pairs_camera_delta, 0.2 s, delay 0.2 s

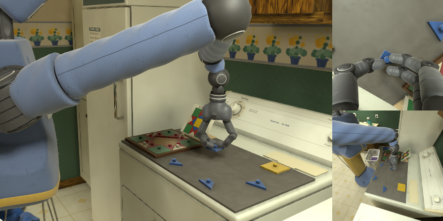R 187 137 1304, -1 97 25, -95 -9 31, 4, tips 0 -16 158, 15 13 161, -15 9 159. Base. Camera 523, 1 -97 -25

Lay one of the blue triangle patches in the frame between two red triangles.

position x=-77 y=-17 z=+61 rotation rx=+0.4 ry=-15.7 rz=-3.9 grip=-4 thumb thumb_x=+0 thumb_y=+2 thumb_z=-1 index index_x=+0 index_y=-3 index_z=-2 middle middle_x=+0 middle_y=+1 middle_z=+0 | base forward=+0 left=+0 turn_left=+0.0
